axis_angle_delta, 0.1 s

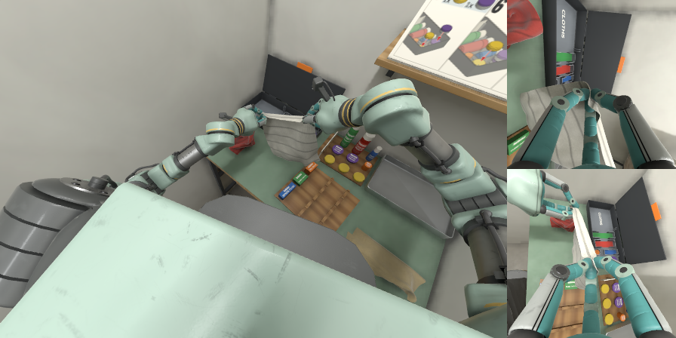R 518 18 1143, 50 50 -71, 68 -73 -4, 0, tips 0 -5 147, 9 6 149, -6 2 149. L 576 197 1043, 90 -18 -39, 42 51 75, 0, tips 0 6 148, 7 -6 149, -6 -6 148. Base. Head 22 60. Camera 88 26 1526, 46 19 -87, 38 -93 0

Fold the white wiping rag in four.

right position: 0.0 0.0 0.0; gripper: 4.7; thumb: 0.0 3.0 -2.2; index: -3.7 -2.2 -3.4; middle: 3.8 -2.1 -3.6
left position: 0.0 0.0 0.0; gripper: 4.5; thumb: 0.0 -3.2 -2.3; index: -3.7 2.4 -3.5; middle: 3.3 2.2 -3.2
